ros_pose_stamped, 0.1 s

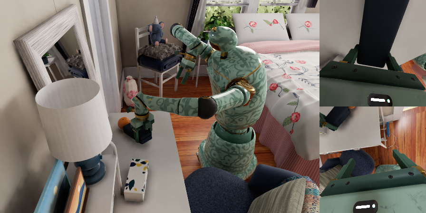R 419 4 219, 40 23 -89, 10 -97 -21, 110. L 651 313 62, -2 3 -100, -81 -59 -1, 71. Camera 644 1112 797, -8 -82 -57, -100 9 1
right_pose: {position: {x: 0.4185, y: 0.0036, z: 0.2192}, orientation: {x: -0.971, y: -0.028, z: -0.210, w: 0.114}}
right_gripper: {position: 0.1100}
left_pose: {position: {x: 0.6508, y: 0.3133, z: 0.0625}, orientation: {x: -0.891, y: 0.453, z: 0.016, w: 0.011}}
left_gripper: {position: 0.0714}

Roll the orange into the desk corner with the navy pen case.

right_pose: {position: {x: 0.4184, y: 0.0036, z: 0.2193}, orientation: {x: -0.971, y: -0.028, z: -0.209, w: 0.114}}
left_pose: {position: {x: 0.6566, y: 0.3049, z: 0.0627}, orientation: {x: -0.891, y: 0.454, z: 0.014, w: 0.011}}
left_gripper: {position: 0.0615}
